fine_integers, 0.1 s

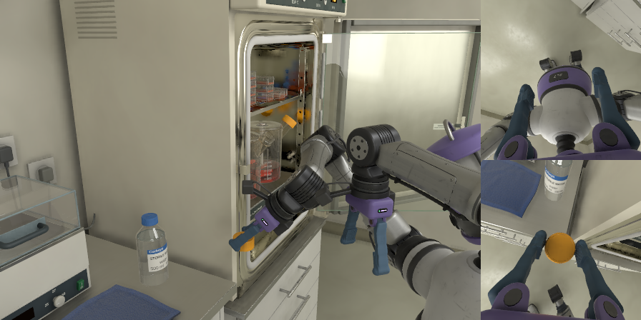R 478 -270 155, 50 -49 -72, -67 -74 4, 50. L 304 -52 208, 0 0 -100, 0 -100 0, 100. Camera 710 555 607, -25 -92 -30, -96 27 -1
47781,-26953,15541,24878,-9385,9932,4960,30402,-5225,20800,31411,26,-16,10000

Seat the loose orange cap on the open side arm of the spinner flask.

44188,-27710,19127,24793,-8988,10012,2996,30399,-5227,20822,31410,28,-4,10000
